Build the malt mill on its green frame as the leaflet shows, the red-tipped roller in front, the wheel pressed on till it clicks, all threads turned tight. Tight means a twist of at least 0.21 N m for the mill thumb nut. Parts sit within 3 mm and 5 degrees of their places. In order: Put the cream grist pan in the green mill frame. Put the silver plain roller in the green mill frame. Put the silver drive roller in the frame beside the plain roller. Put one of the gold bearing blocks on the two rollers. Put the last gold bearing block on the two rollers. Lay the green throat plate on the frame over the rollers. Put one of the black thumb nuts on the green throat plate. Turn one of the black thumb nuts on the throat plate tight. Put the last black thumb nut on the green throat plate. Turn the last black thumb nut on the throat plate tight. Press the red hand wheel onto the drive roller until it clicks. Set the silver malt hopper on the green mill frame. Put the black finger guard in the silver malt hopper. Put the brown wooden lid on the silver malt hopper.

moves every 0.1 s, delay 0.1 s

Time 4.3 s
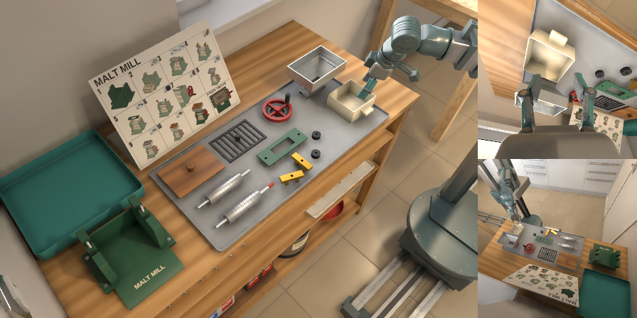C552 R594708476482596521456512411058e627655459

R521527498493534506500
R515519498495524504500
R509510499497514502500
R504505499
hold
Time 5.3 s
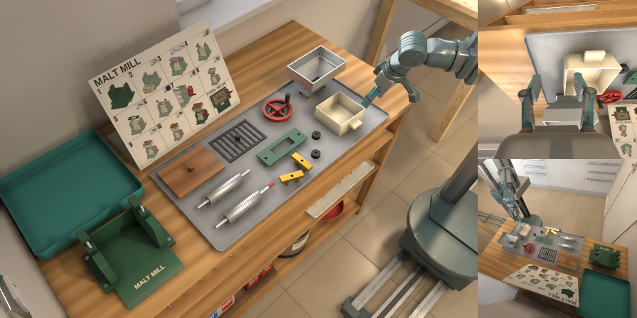C552 R601717475484597520424501435058e635664458

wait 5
R497500496501500502500
R492500491503501504500
R484501480508501508500
R476502470513501511500
R471502461516501514500
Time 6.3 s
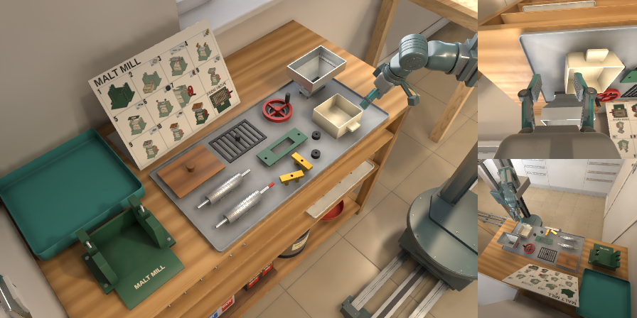C552 R599717472480595523423500436058e635664455

R470501459517500515500
R476500467513500513500
R484500477509500509500
R492500488505500505500
hold
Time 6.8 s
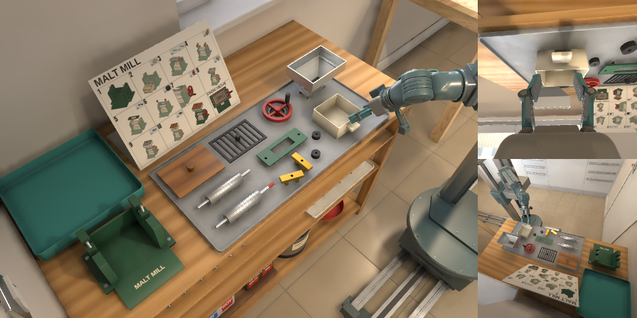C552 R588718458465583542423500437058e633670436

R499500498
hold
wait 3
R500504500
R500508500
R500517500
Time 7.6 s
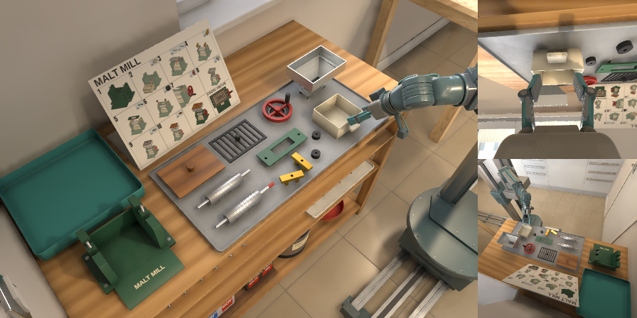C552 R588718457463582544423500437058e633671434

R499524500
R499530500
R499530500
R500524500
R501516500
